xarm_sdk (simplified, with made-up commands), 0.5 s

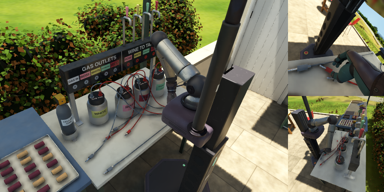R 264 -152 49, -4 -4 -100, -75 66 1, 20, tips 15 30 124, 23 65 126, 6 64 125, -10 40 66, -21 39 59. Base. Camera -287 766 993, 53 -57 -62, -70 -71 5
arm.set_servo_cartesian([264.1, -152.4, 48.6, 179.7, -3.1, -131.5])
arm.set_gripper_position(174)
arm.move_thumb(14.9, 29.8, 124.2)
arm.move_index(23.4, 64.6, 125.7)
arm.move_middle(6.2, 64.3, 125.1)
arm.move_ring(-9.7, 40.3, 66.1)
arm.move_little(-21.4, 39.1, 59.4)
base.move(0.0, 0.0, 0.0)

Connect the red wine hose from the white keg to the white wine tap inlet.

arm.set_servo_cartesian([264.4, -151.9, 24.8, 180.2, -3.1, -130.0])
arm.set_gripper_position(173)
arm.move_thumb(15.4, 29.3, 124.6)
arm.move_index(23.4, 64.7, 125.8)
arm.move_middle(6.4, 64.7, 125.9)
arm.move_ring(-9.8, 40.6, 66.1)
arm.move_little(-21.0, 39.2, 59.5)
base.move(-0.1, 0.0, 0.0)
